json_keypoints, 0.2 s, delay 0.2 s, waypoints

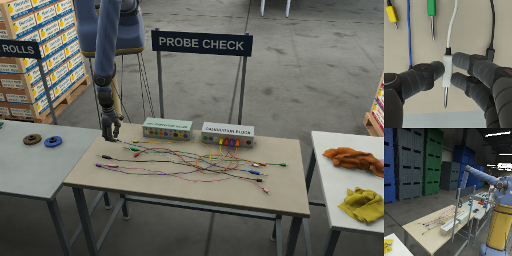R -52 -828 92, 3 4 -100, -50 -86 -5, 7, tips 0 -16 175, 15 14 177, -15 14 177. Base. Camera 144 -2406 1123, 13 83 -54, 99 -15 0
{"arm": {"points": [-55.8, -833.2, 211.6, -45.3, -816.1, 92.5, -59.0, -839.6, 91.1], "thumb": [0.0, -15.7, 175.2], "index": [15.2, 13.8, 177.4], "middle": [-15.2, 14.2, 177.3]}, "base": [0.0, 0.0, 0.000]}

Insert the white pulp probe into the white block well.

{"arm": {"points": [21.5, -861.2, 223.0, 44.7, -846.3, 105.8, 30.9, -860.5, 103.0], "thumb": [0.0, 13.8, 159.1], "index": [15.2, -9.6, 165.9], "middle": [-15.2, -9.2, 165.9]}, "base": [0.8, 0.0, -0.001]}
